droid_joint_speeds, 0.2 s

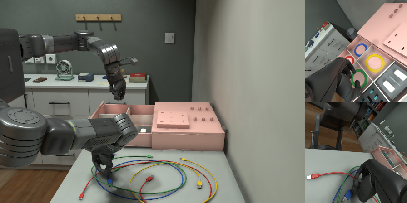R joints 70 25 -93 79 -68 71 89, 390 -46 818, -1 1 -100, -71 70 1, 0, tips 18 38 107, 19 51 108, 7 44 64, -10 41 57, -22 41 52. L joints 94 59 -98 118 -106 101 -42, 399 295 965, -5 -25 -97, -18 -95 26, 11, tips 17 -29 106, 17 -66 108, 6 -43 74, -10 -40 66, -22 -39 59. Torso joints 327. Base. Camera 590 -814 1324, -4 95 -31, 100 4 0

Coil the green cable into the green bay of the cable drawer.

[0.14, 0.02, 0.03, 0.14, 0.00, 0.05, 0.17, 1.00, 0.000, 0.000, 0.000, 0.000, 0.000, 0.000, 0.000, 0.000, 0.000, 0.000, 0.000, 0.000, -0.002, 0.005, -0.005, 0.00, 0.00, 0.00, 0.00, 0.00, 0.00, 0.00, 0.88, 0.000, 0.000, 0.000, 0.000, 0.000, 0.000, 0.000, 0.000, 0.000, 0.000, 0.000, 0.000, 0.000, 0.000, 0.000, 0.000, 0.000, 0.000, 0.00]
